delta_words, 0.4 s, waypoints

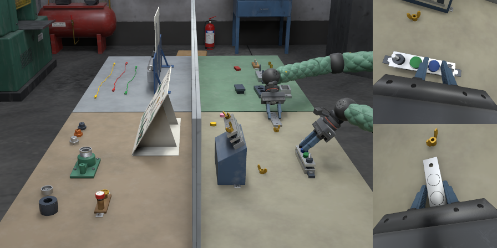R 418 832 2140, 2 75 -66, -100 0 -3, 40. L 458 784 1696, -68 73 1, 1 0 100, 32. Camera 1730, 0 38 93, 100 1 0

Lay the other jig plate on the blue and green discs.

R right 1 up 48 near 18 tipaway 0 close 16 L left 35 up 32 near 17 cw 9 tipright 3
